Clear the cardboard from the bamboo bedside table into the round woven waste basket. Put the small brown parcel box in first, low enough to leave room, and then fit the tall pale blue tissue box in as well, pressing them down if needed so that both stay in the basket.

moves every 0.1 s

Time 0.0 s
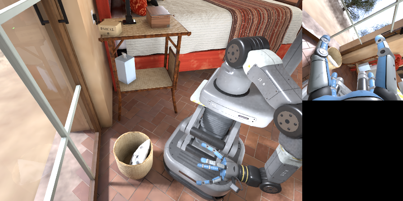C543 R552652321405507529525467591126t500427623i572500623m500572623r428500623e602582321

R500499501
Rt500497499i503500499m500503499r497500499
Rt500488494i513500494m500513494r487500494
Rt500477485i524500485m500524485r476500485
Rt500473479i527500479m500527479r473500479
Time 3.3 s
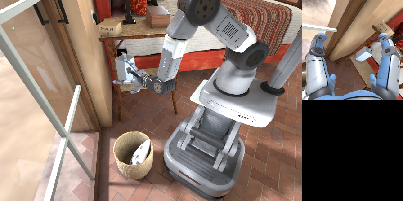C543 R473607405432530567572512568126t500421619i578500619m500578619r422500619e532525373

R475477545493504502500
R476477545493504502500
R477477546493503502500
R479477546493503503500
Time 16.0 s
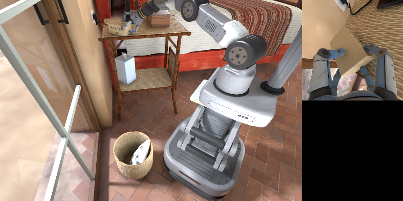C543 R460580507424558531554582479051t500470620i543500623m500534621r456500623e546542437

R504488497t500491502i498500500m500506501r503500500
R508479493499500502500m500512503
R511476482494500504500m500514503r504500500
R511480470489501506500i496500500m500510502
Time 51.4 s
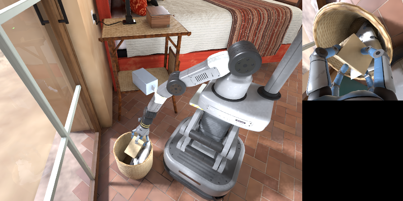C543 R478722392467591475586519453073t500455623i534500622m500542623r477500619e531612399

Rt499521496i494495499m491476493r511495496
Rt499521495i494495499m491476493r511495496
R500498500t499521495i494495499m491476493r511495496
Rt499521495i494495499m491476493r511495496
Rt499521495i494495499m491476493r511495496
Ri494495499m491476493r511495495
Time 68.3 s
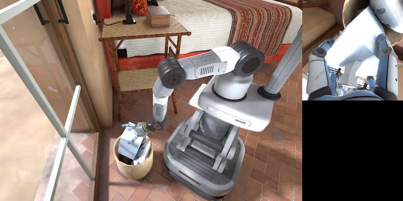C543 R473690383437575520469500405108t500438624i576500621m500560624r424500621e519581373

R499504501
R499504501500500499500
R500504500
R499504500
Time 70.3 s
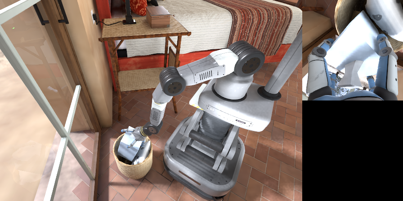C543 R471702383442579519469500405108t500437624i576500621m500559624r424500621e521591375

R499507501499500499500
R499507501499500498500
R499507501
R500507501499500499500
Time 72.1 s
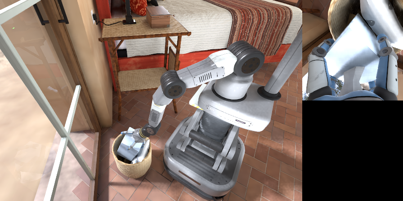C543 R471707383445582518470500405109t500438624i576500621m500560624r423500621e522596376

Rt500498500i501500500m500501500
Rt500496500i501500500m500503500
Rt500494501i502500499m500508501r497500499
Rt500493500i510500494m500511500r492500495
Rt500493499i511500494m500511499r488500493
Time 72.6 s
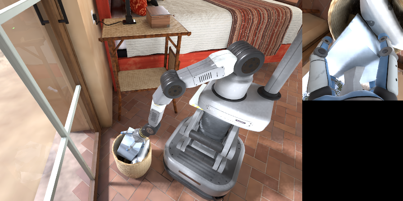C543 R471707383445582518470500405126t500430624i580500620m500570623r421500620e522596377

Rt500495499i513500492m500507499r487500491
R501497500t500498499i510500493r491500494
R504489499t500501500i507500494r494500496
R507479498m500497501
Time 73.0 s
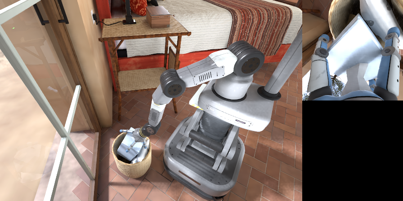C543 R471705383445582518470500405126t500426623i594500611m500578622r408500612e521593376

R510470497i502500498m500495501r497500498
R509465497500498500500i503500497m500496501r497500497
R504463499500494500500m500498500
R498466501500492500500r498500498
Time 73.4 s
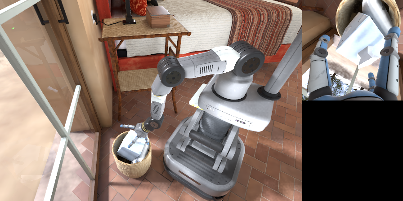C543 R475693382445582516472500404126t500427623i593500611m500573623r406500610e518578375

R495474502500492501500r499500499
R496482502500494501500
R498491502500497500500
hold
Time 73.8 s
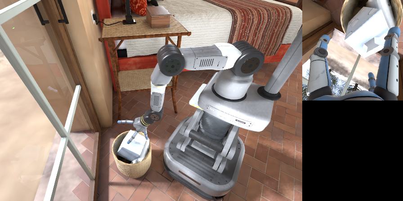C543 R473683382443581511482500402126t500427623i593500611m500573623r404500608e518570378

R500499500
hold
Rt500502501i502500498m500499501r501500502
Rt500520507i490500507m500490504r509500508
Rt500548508i466500518m500471508r540500522
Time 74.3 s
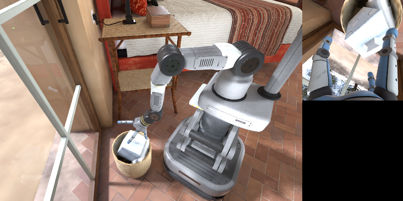C543 R473683382443581510483500402117t500438627i587500616m500568625r408500612e518570378

Rt500572499i444500520m500460508r565500522
Rt500575482i439500511m500460505r564500515
Ri460500504m500467500r543500505
Ri478500499r522500499
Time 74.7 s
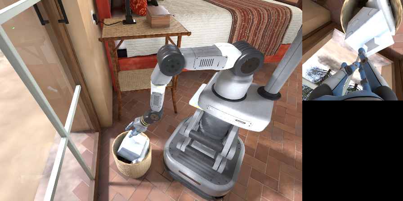C543 R473683382443581510483500402000t500517615i526500632m500526632r471500632e518570378

Rt500508494i494500499r513500498
Rt500501499i465500484m500462481r540500481
Rt500492501i445500436m500442430r557500430
Rt500486501i469500397m500467392r527500393
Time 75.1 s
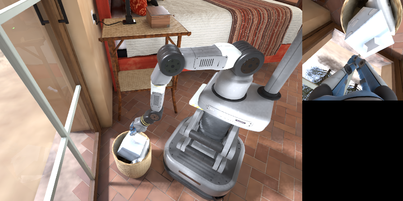C543 R473683382443581510483500402000t500513617i505500625m500515628r500500621e518570378

Rt500483497i499500392m500486390r498500395
Rt500484498i501500394m500488391r497500396
Rt500489502m500493394r497500397
Rt500493504i503500396m500496396r496500398
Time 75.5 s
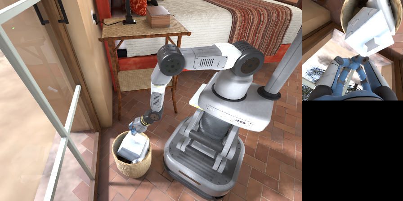C543 R473683382443581510483500402000t500506606i503500619m500507620r497500615e518570378

Rt500491507i504500399m500497398r496500400
R500501501500499500500t500491507i505500401m500498400r495500402
R499509502500497500500i505500404r494500404
R498516503499495499500t500490512i506500408m500500408
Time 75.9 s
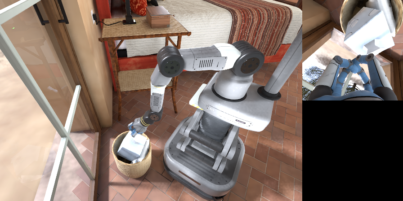C543 R472686383443582509486500401000t500506597i504500608m500507608r497500607e518572379

R498521505499494499500t500489515i506500410m500500410r493500409
R498522505500494499500i507500412m500500412r492500410
R499518504500495499500i508500412m500501412r491500411
R499512502500496499500t500490517i508500413r491500411
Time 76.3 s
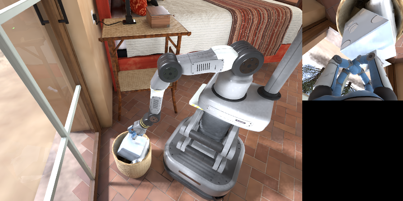C543 R471694384444583504494500400000t500506595i504500606m500507606r497500605e518581383

R500506501m500507411
Rm500516409
Rt500490517m500510410
Rm500506412
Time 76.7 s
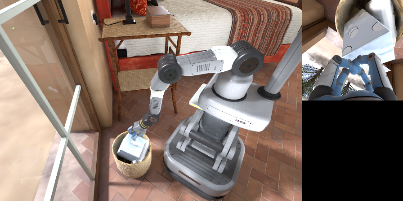C543 R471696384444583503495500400000t500504594i504500606m500507606r497500605e518582384

Rt500492516m500505412
Rt500491517
R499501501499500500500t500491515
R499503502t500492515r491500412
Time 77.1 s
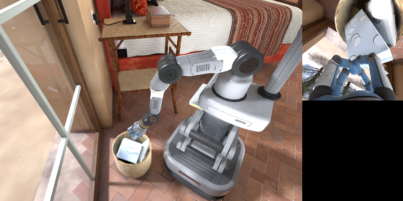C543 R471696384444583503495500400000t500504594i504500605m500507606r497500605e518583384

R499504502t500491516
R498503501t500492515i508500414
R498503501t500491517
R499503501t500492515
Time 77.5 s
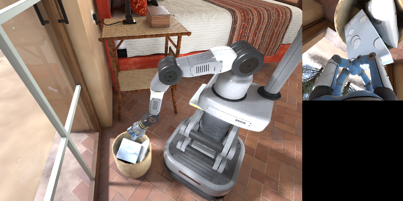C543 R470698385444583503495500400000t500504593i504500604m500508605r497500604e518585384

R498503501t500491517m500500414
R498503502t500491516m500503415
R499504502t500491517i506500416r490500413
R499504501m500504414
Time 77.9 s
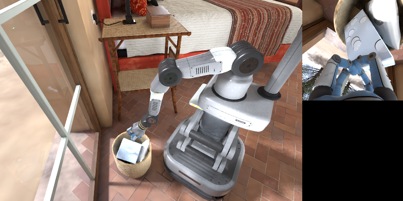C543 R469700386444583503495500400000t500504592i504500604m500508604r497500603e519587385

R498503501t500490518m500502415
R498503502t500490517m500504414
R499504502t500489518m500502415
R499504501m500504414
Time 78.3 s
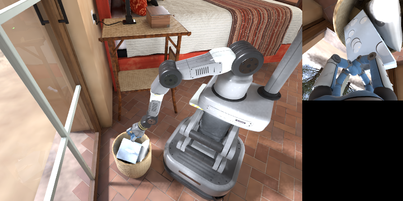C543 R469702386444583503495500400000t500504592i505500603m500508604r497500602e519590385

R498503501t500488518m500502415r492500415
R499503501i507500416m500504412
R499504501m500516410r490500414
R498505501t500490517i505500417m500518411r492500415
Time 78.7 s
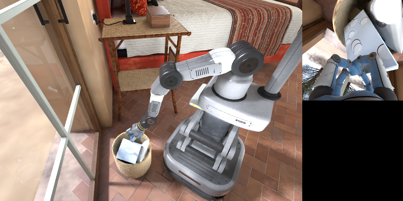C543 R468704387444583502495499400000t500503591i505500603m500508604r497500602e520591386

R498505501t500489518i507500416r490500414
R498505501i505500417m500521414r492500415
R499505501t500491517i506500416m500520415r490500415
R498505501t500490518i505500417m500520414r492500416
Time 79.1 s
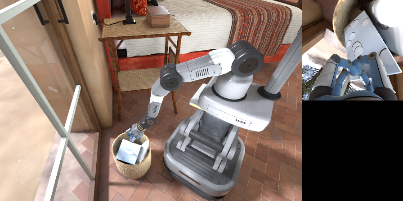C543 R467705387444583502495499400000t500503590i505500602m500508603r496500601e521594386

R498505501501499500500t500489518i507500416m500521415r490500415
R498505501t500490518i505500418m500521414r492500416
R499506501t500491518i507500417m500520415
R498506501i506500417m500518413r490500416
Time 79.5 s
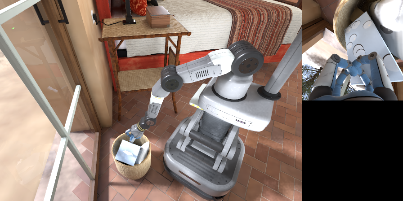C543 R466707388444583501496499400000t500503589i505500601m500509602r496500600e521596387

R498505501t500489520i505500419m500521416r491500416
R498505501t500490521i502500420m500520417r493500419
R498504501t500490527r493500426
R498504501t500495534i501500431r492500430
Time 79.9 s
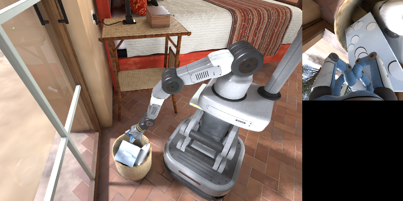C543 R466710388444583502496499400002t500493569i507500578m500508584r493500577e523599387

R498504501t500496539i502500437m500519429r495500435
R498504502t500502542i503500447m500521437r494500444
R499504502500500500500m500511440
R499504502m500510442r493500447
